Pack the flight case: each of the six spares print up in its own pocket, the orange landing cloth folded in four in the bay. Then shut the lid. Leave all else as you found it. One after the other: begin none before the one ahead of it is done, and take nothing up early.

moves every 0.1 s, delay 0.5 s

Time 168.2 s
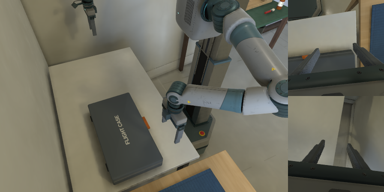C548 R416698573500600500460500592074e463598637 L533712385500600501540501408112e608616355

hold
hold
hold
hold
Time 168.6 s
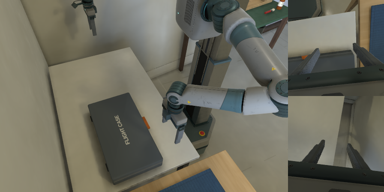C548 R416698573500600500460500592074e463598637 L533712385501600501540501408112e608616355

hold
hold
hold
hold
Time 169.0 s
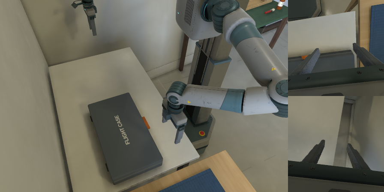C548 R416698573500600500460500592074e463598637 L533712385501600501540501408112e608616355

done
